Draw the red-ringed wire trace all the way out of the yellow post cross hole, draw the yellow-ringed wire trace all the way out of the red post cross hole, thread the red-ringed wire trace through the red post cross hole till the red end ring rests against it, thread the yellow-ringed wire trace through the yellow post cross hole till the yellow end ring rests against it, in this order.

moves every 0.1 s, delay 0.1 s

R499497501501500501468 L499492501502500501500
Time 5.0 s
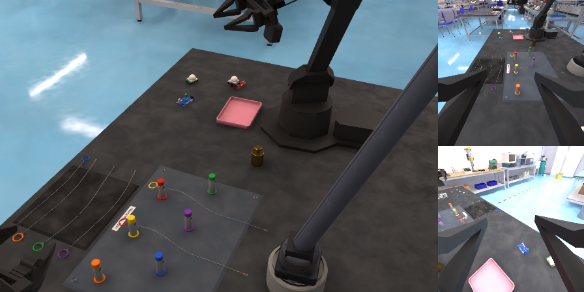C538 R500613513414531460459503591066 L436625360538536585590504457066

R497499494504497501500
R493503482509492502500
R486508465516485502500
R481514449523478503500
R476515441527474504500
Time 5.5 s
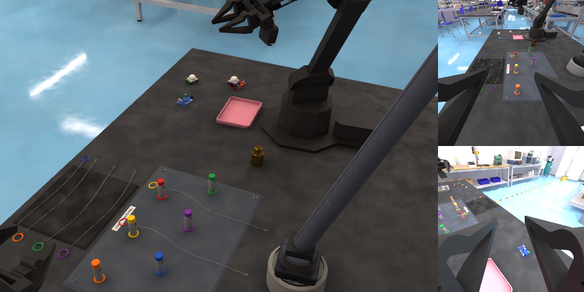C538 R497615505419537454448491585034 L436625360539536585590504457066

R472514438531471505500
R469514437531471504500
R469518435530471503500
R468518435530471503500
R467518436530471504500
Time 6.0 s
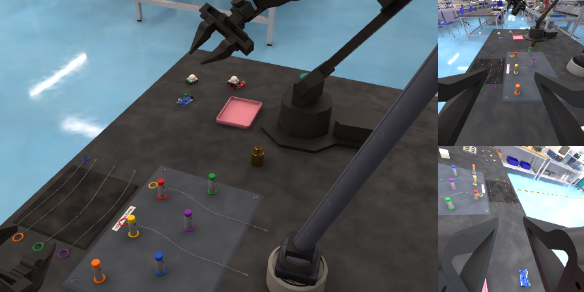C538 R486624479440557443420463547034 L436625360539535585590504457066

R466516435530471505500
R465515434530470506500
R465513433530470506500
R465513433530470507500
R466514433530470507500
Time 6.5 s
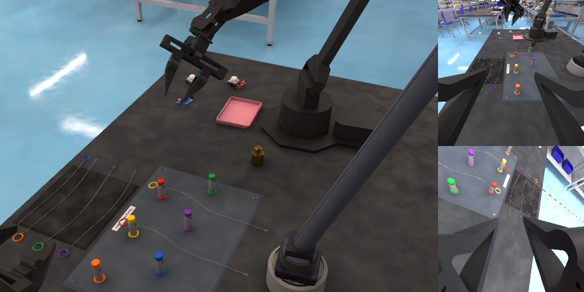C538 R474633454461578451412452493034 L436625360539535585590504457066

R466515433530469506500
R467515434530469506500
R467515434530469505500
R467514435530469506500
R466514435530468506500
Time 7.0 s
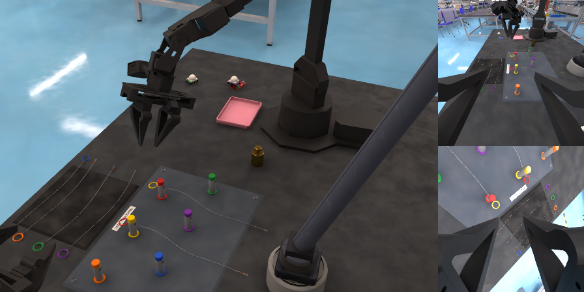C538 R462642428475593473429464440034 L436625360539535585590504457066

R467513437529469506500
R469511439528471505500
R474508447524476505500
R479504457518481504500
R485499471511487504500
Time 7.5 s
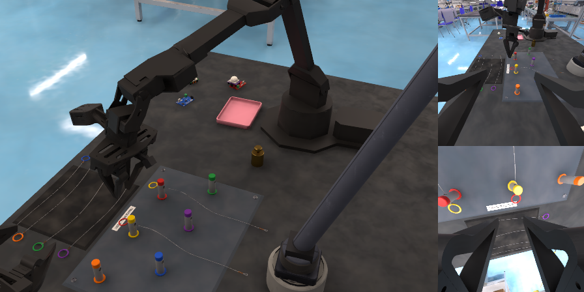C538 R452650407477597501459491409034 L436625360539535585590504457066

R489494483
hold
hold
R497489495499499502500
hold
hold
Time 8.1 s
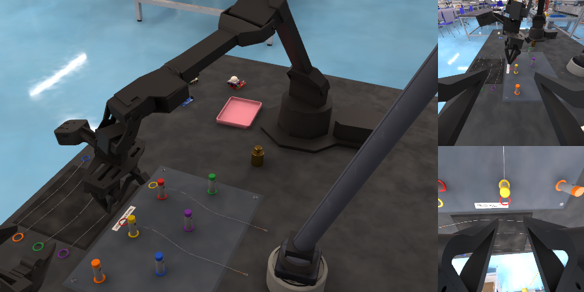C538 R450651404476597505464496407034 L436625360539535585590504457066

R499495497501501503500
R502501499503502505500
R504506499505505507500
R507510499506505508500
R508516497506504507500
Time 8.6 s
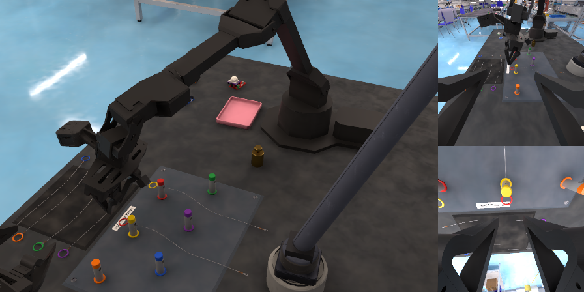C538 R450653405473596510460499408034 L436625360539535585590504457066

R508520497505503506500
R506520496
R504517497
R502509497
hold
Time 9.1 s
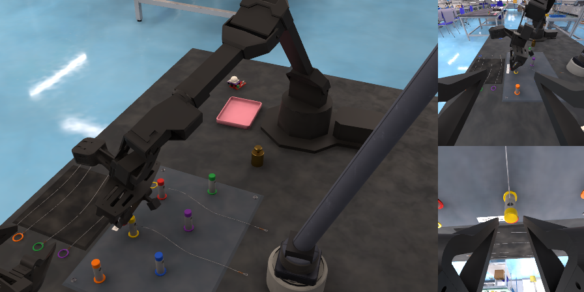C538 R453663404469593517457502410034 L436625360539535585590504457066

hold
hold
R500495497499500501483
hold
hold
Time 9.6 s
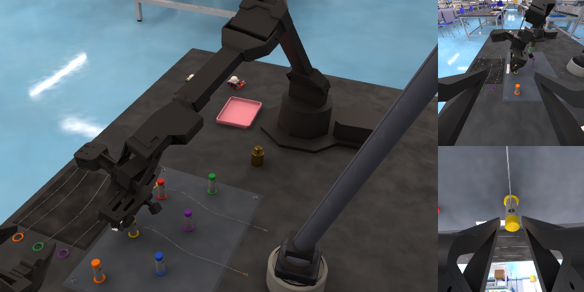C538 R453664405469593517457502410021 L436625360539535585590504457066

hold
R500495496499500501496
hold
hold
hold
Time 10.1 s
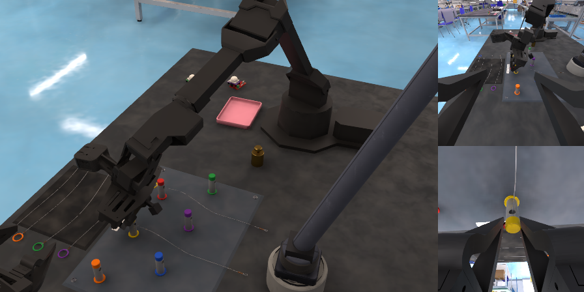C538 R453664405469593518457503410018 L436625360539535585590504457066

hold
hold
R493491499
R485489502498500502500
R474488505498500504500
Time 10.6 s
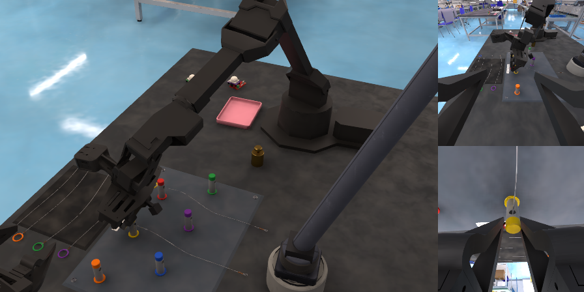C538 R453664405469593518457503410018 L436625360539535585590504457066

R462488511497500507500
R451488516496501510500
R443488520495500512500
R437487523495500513500
R435487525495500514500
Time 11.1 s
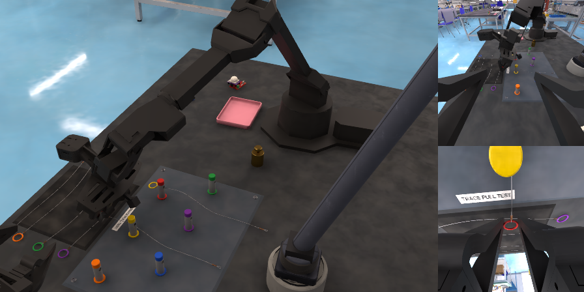C538 R437664411461591515457496410018 L436625360539535585590504457066

R435487525495501514500
R437486524495501513500
R439485523496500512500
R443485522496500512500
R451485519497500510500
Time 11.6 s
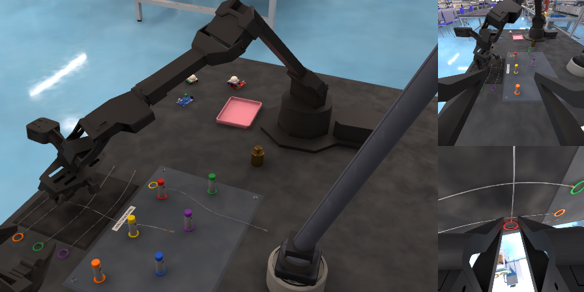C538 R415663421449585511458486410018 L436625360539535585590504457066

R461485515497500509500
R474485508
hold
hold
hold
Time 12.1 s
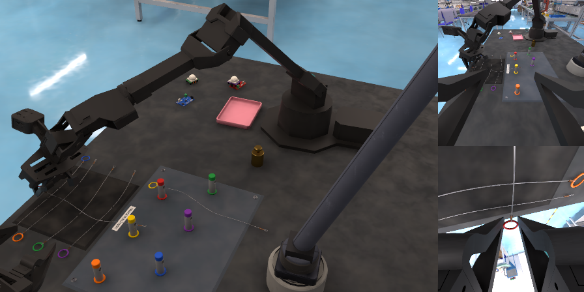C538 R406663425445583510458483411018 L436625360539535585590504457066

hold
hold
R491486500499500503500
R489487501
R487487503
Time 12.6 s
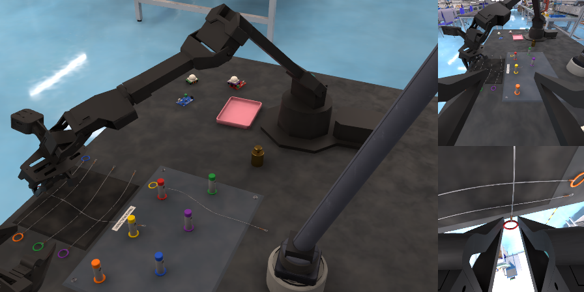C538 R406663425444583510458483411018 L436625360539535585590504457066

R485487504
R483487506
R482486507
R480486508
R477485509
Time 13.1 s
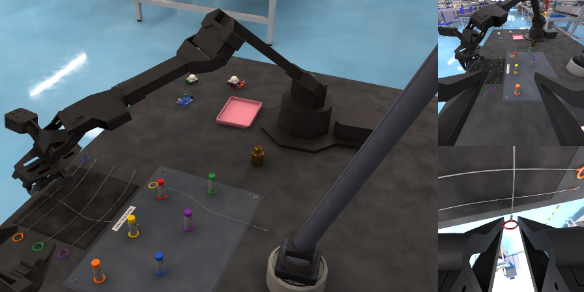C538 R402663426445583510458483411018 L436625360539535585590504457066

R476485510
R476485510498501503500
R481485508
R487485505
hold
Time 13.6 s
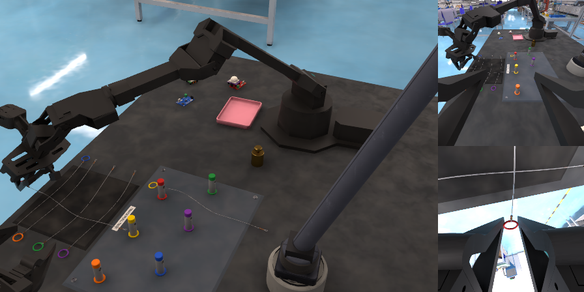C538 R396663430445583510457483411018 L436625360539535585590504457066

hold
hold
hold
hold
hold
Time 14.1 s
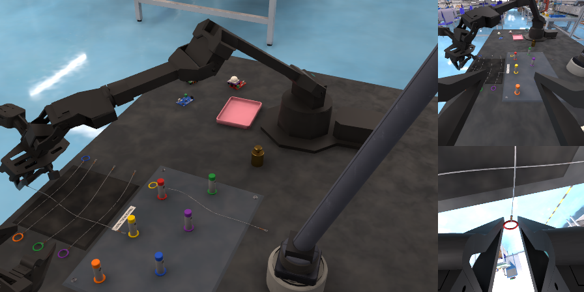C538 R396663430445583510457483411018 L436625360539535585590504457066

hold
R498469500498500503500
R503451499496499504500
R507430498494499505500
R510410497492499507500
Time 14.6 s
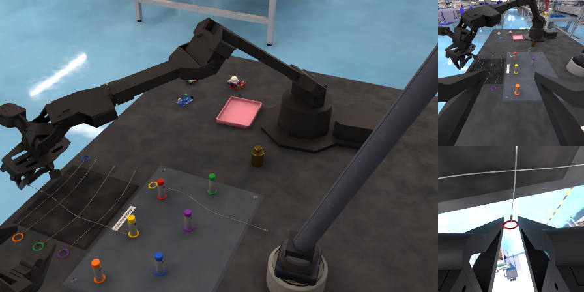C538 R397659430446583509458482411018 L436625360539535585590504457066

R514401497491499507500
R518401497491498506500
R525404497492497505500
R532408499494495504500
R542416504497493502500
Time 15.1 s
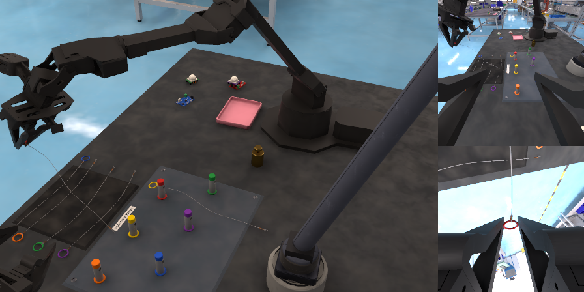C538 R405631430443582501460474412018 L436625360539535585590504457066

R551425509501490500500
R560438514505488497500
R565450519508487496500
R564466526510486494500
R557482530510486493500
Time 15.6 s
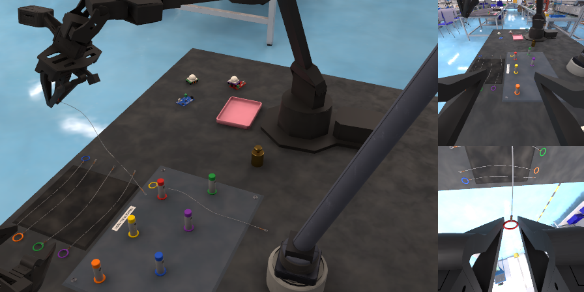C538 R426614436450587500472484405018 L436625360539535585590504457066

R532508528508490494500
R503530523504494495500
R477544520
R462552517
R459558514499500500500
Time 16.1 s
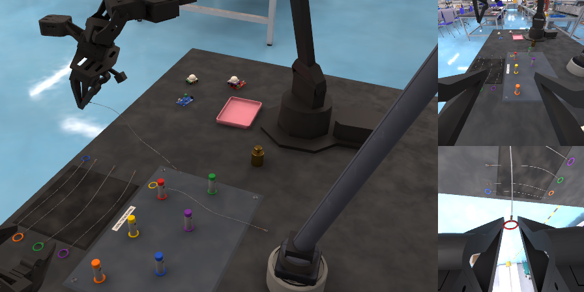C538 R429627444457590502481493402018 L436625360539535585590504457066

R462559511499500500500
R469559510499500500500
R475557509500500500500
R480553507
R485550506500500501500
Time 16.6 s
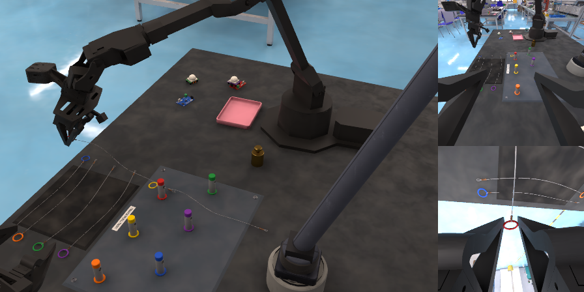C538 R418653448460592502481494402018 L436625360539535585590504457066

R488541505
R490531504
R492517504
hold
hold
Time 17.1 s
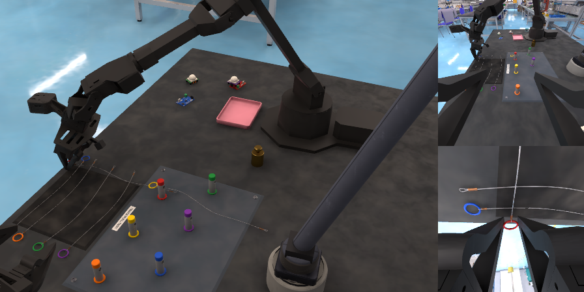C538 R415667448460592502481494402018 L436625360539535585590504457066

hold
hold
R496494503499502501512
hold
hold
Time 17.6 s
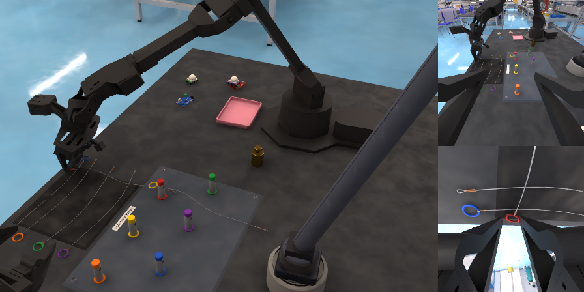C538 R415667448460592502481494402030 L436625360539535585590504457066

hold
R496494504
hold
hold
hold
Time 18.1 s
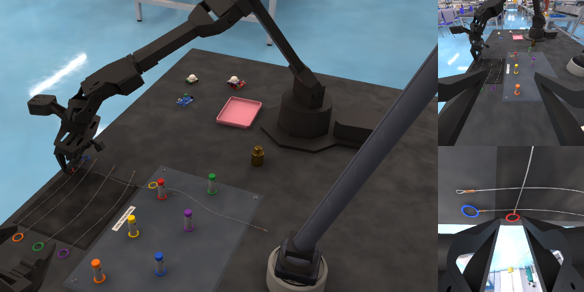C538 R415667448460592502481494402030 L436625360539535585590504457066

R497491503499501502504
R502477498
R509460493498500503500
R519442488498501504500
R529430481498502505500
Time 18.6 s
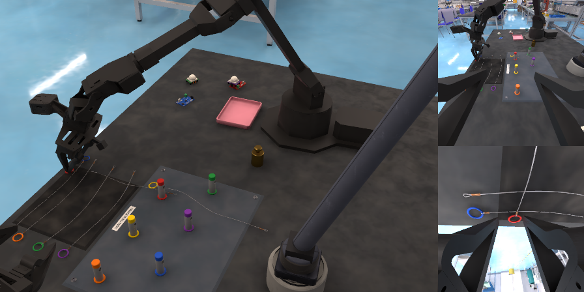C538 R418663448461592503480495402034 L436625360539535585590504457066

R544439476499504503500
R557455474501507501500
R565471473502510500500
R568480473502511500500
R566483474502511500500
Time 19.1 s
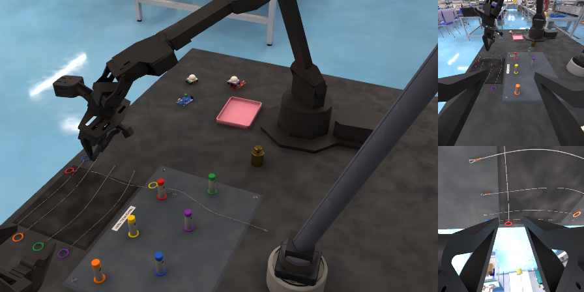C538 R440652439464593509468497405034 L436625360539535585590504457066

R561484477502510500500
R550485481501508500500
R537486486501506501500
R522486492500504502500
hold
